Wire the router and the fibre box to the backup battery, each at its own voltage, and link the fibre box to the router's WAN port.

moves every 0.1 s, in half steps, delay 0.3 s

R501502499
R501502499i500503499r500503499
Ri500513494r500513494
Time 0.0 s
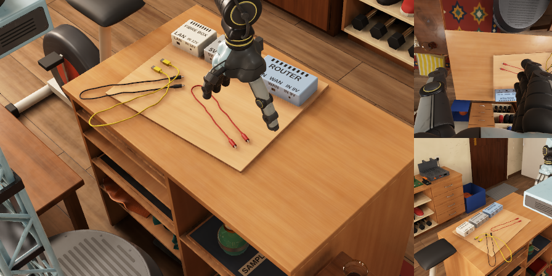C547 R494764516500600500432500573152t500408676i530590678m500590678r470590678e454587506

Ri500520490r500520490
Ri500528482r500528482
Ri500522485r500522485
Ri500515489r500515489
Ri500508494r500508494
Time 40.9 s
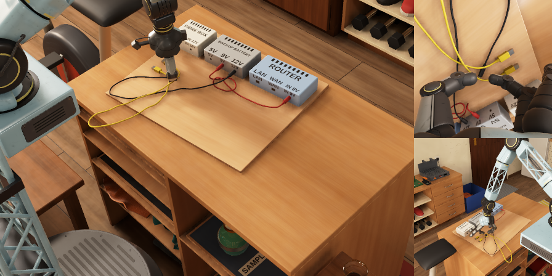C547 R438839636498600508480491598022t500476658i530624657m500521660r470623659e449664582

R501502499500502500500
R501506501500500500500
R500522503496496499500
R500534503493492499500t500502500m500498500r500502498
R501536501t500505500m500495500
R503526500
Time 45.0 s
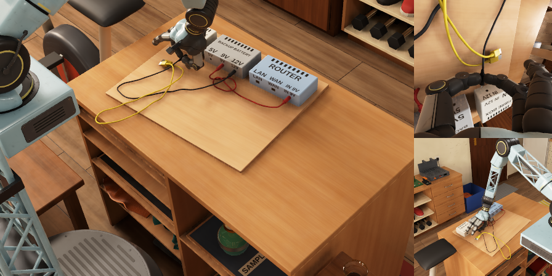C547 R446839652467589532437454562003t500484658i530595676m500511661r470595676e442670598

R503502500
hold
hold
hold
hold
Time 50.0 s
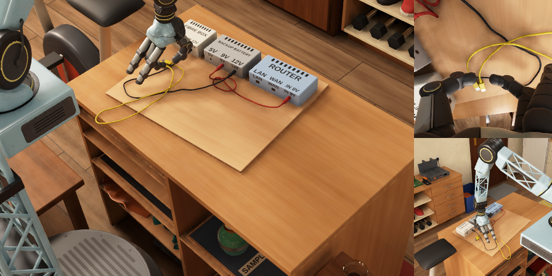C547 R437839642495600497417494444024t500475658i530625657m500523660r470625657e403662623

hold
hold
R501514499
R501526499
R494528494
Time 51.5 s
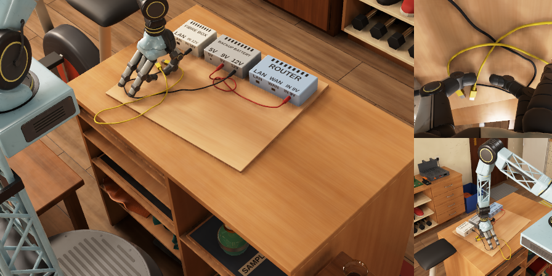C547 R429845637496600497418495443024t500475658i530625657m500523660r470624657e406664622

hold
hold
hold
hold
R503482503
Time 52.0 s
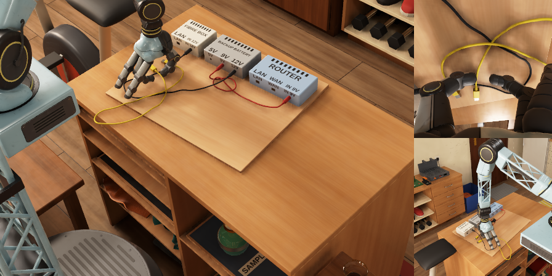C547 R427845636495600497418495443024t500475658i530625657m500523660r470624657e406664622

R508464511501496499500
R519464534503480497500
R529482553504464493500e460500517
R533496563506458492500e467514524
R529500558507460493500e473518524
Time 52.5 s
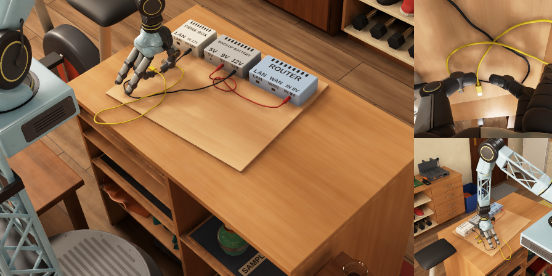C547 R428840638496600498420495441024t500475658i530625657m500523660r470624657e404661621

R525504546507468496500
R519510531506478497500
R513508516503488497500
R504504504501494499500
hold
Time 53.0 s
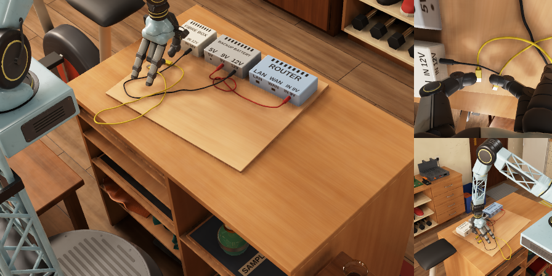C547 R435840652501600502443502418024t500475658i530625657m500523660r470624657e399663625

hold
R503512500
R501522501500498500500
R503524500500496500500
R501516499t500502500m500499500
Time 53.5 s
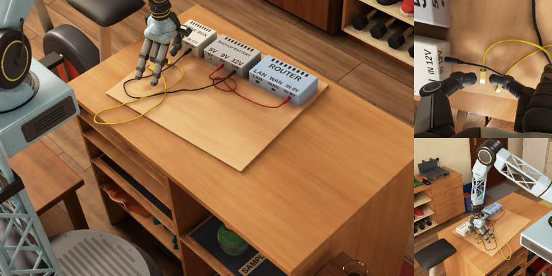C547 R436841653502600503446503416024t500475658i530625657m500523660r470624657e400664625

R503508497t500505500m500495500
R501508499
Rt500504500m500495500
Rt500503500m500495500
Rt500503500m500495500
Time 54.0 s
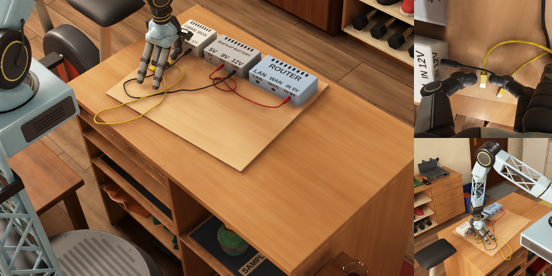C547 R437845654502600503448503415019t500478658i530625657m500520660r470624657e402667626

Rt500503499m500495500
Rt500504499m500495500
Rt500504500m500495500
Rt500502499m500496498
Rt500506496i500496504m500488493r500494505
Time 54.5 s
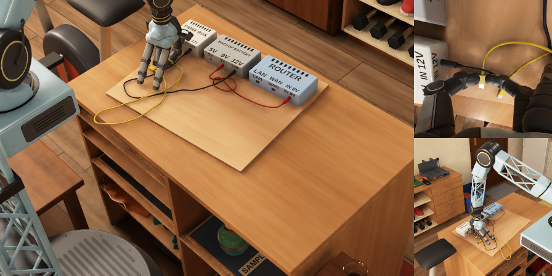C547 R437845654502600503448503415008t500482658i530625657m500514660r470624657e403668626

Rt500511492i500493506m500481487r500493506
R500502497t500513491i500493506m500479486r500493506
R499498499503502503500t500514492i500492506m500479487r500492506
R494494500507504510500t500513492i500492506m500480488r500492506
R491486506513510519500i500492506m500481489r500492506
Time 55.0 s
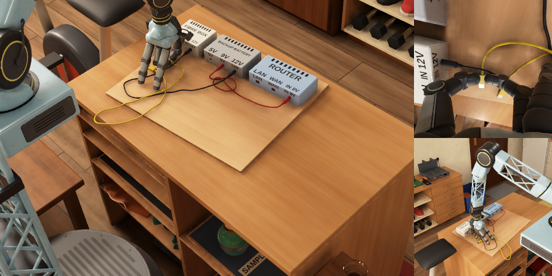C547 R437845654502600503448503415007t500482658i530620661m500513660r470619661e402668626

R489478506514520526500t500512492i500492505m500482489r500492505
R487476510510532524500t500512493i500492505m500482490r500492505
R486480508500544517500i500493504m500483490r500493504
R487486510491550511500i500493504r500493504
R489488508487554507500
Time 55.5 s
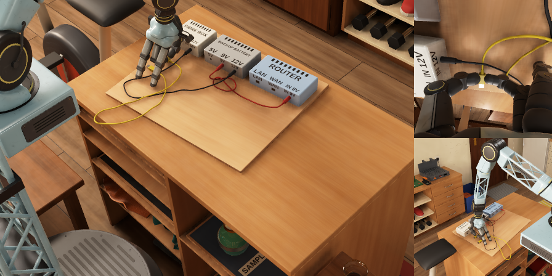C547 R434842655490599511439502421007t500482659i530609669m500513660r470608670e414665619

R493488507487556507500t500511493i500495503r500495503e433504537
R496490507487556507500e440506533
R497492508489554506500
R497496508491554503500
R499498507492556500500
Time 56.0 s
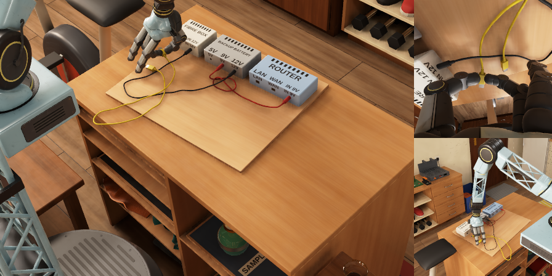C547 R431838658486599509410491457007t500482659i530600674m500513660r470600675e405663622

R503502506493556496500
R503504509492556494500
R504504507492556494500
R504504507492554494500
R506504509492554494500e440524528
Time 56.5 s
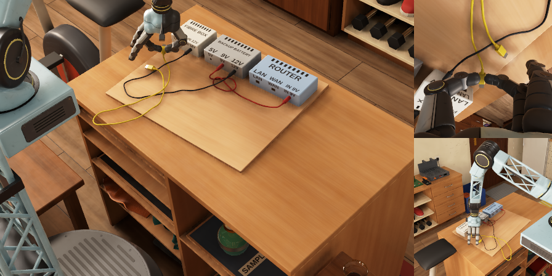C547 R431837660490599507401489506007t500482659i530599675m500513660r470598675e393665628

R507504510493550496500m500484491e442528526
R507506510493542496500e445532526
R508510511493532496500e450536526
R511512517494524494500e457536525
R513512513496514496500e469532519
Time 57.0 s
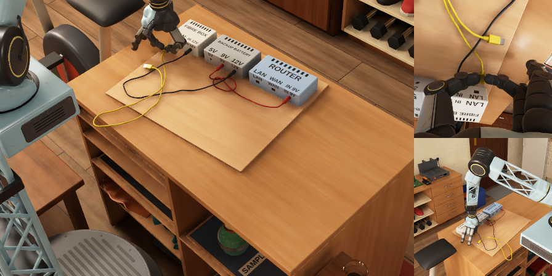C547 R433838663496600503414495551007t500482659i530599675m500513660r470598675e380670635

R508508506e479522512
R503502500500502500500
R501500499
hold
hold
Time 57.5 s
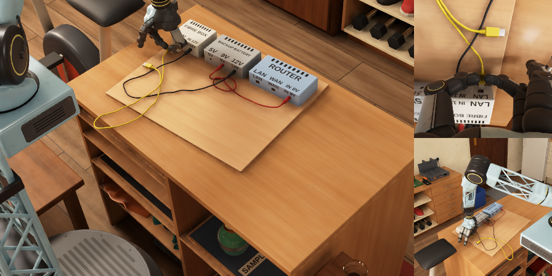C547 R435840666500600500422500563007t500482659i530599675m500513660r470598675e372677640

hold
R503500500496502496500t500514490m500480487r500500499
R506498506490504493500t500515490m500478486
R506498509492504494500t500516490m500477486
R507498510r500497501
R510500504
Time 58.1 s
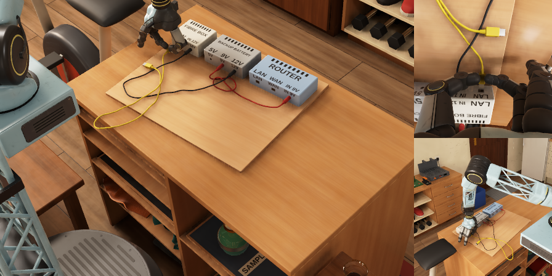C547 R435840666500600499423501564007t500482659i530599675m500513660r470598675e371678640

R508500506
R507502507
R507500507
R507500504
R506500503
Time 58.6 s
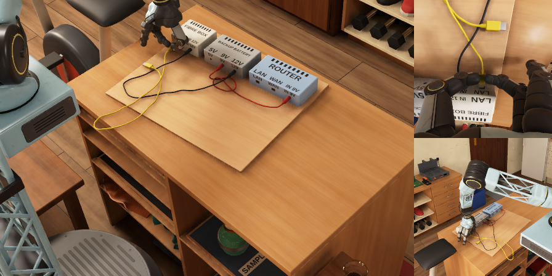C547 R437840668503600495424505565007t500482659i530599675m500512661r470595676e367682642

hold
hold
hold
R501500499t500508495m500488493
R500500497t500499500m500499500
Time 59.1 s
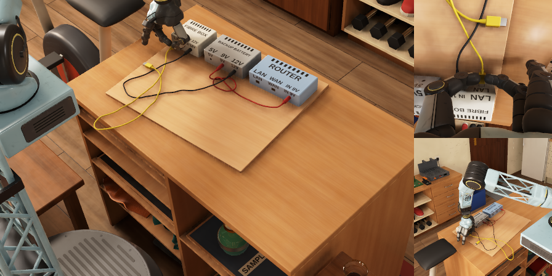C547 R438840669503600495424505565007t500482659i530599675m500513661r470595676e367683642

Rm500501500
R500500494t500499500
R500502492504500504500t500499500m500502500
R500502489508500509500t500498500m500502500
R496500484510500507500t500496500m500504500
R493500482507500504500t500498500i500511494r500512494
R487508481506500503500t500500499i500514491r500516491
R493514487504500504500t500504499i500524483m500497499r500528482
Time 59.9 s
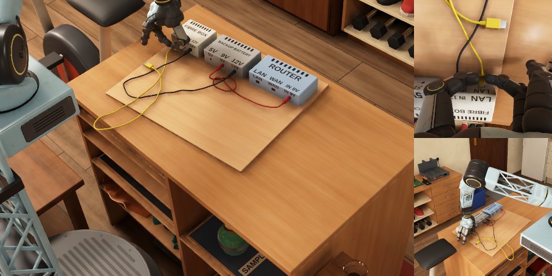C547 R438840668500600498424502565009t500481659i530599675m500514661r470595676e371681641

R497512491t500507499m500494499r500521485
R500508494m500494499
Rt500505500m500495500
Rt500504500m500495500
Rt500504500m500495500
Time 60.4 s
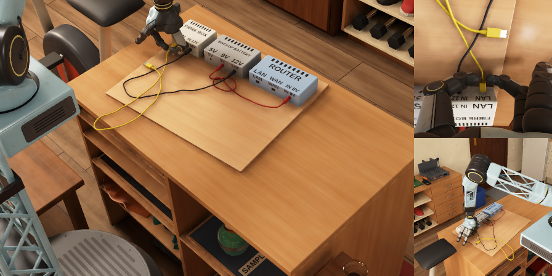C547 R436842665497600502424496565009t500482658i530618663m500514660r470620661e376678639

Rt500504500m500495500
Rt500505499m500500499
Rt500502498i500501499m500495497r500499501
Rt500504497i500498502m500492496r500493506
R499498499i500495504
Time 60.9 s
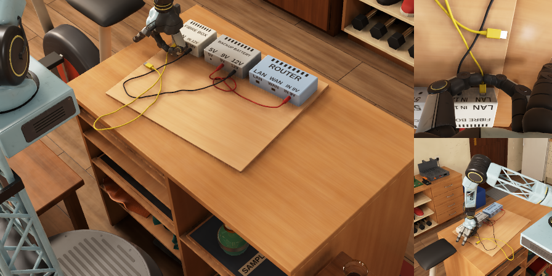C547 R436842665497600502424496565000t500487659i530623659m500509661r470624657e376678639

R499496501i500494505r500492506
R497496503i500494504m500493496r500492506
R501498504i500497502r500492506
Rr500492505
R506500503r500493505
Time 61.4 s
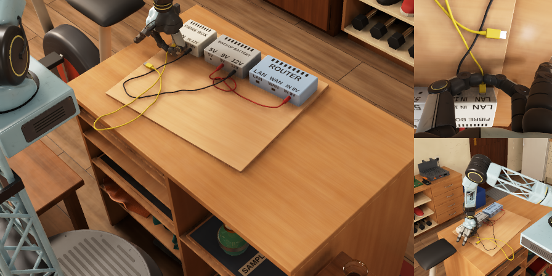C547 R435842665497600502424496565000t500488659i530617664m500509661r470618662e376678639

R507500504
Ri500505496r500499501
R507500504i500506495r500501499
R508498506r500502498
Ri500507495
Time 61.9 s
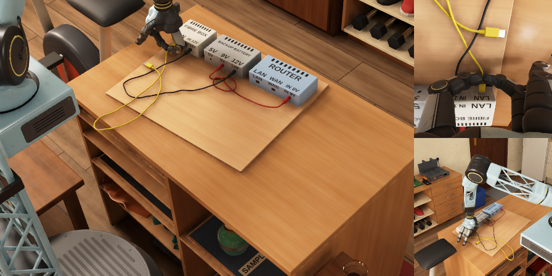C547 R435842666497600502424496565000t500488659i530609669m500509661r470608670e376678639

R508500506
R508500506
Ri500502498m500492496r500499501
R510498507t500505497i500499501m500491495r500497502
Rt500506496i500498502r500495503
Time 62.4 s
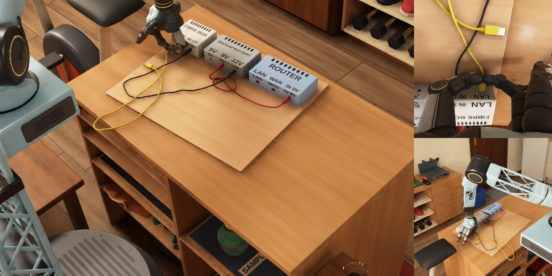C547 R436842666497600502424496565000t500488659i530613667m500508661r470609669e376678640

R510498507i500495504m500490494r500494504
Ri500496503m500489493r500493504
R506500503t500507495i500496502r500493504
R501500499
R500500497i500498501r500495502
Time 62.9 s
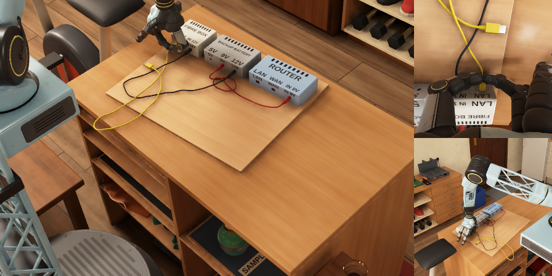C547 R436842667497600502424496565000t500487659i530613667m500508661r470605671e376679640

Ri500494504
Rt500506496i500492505m500490494r500497501
Ri500494504m500491495r500498501
Rt500504497i500498501m500494496r500499500
Ri500501499r500503499
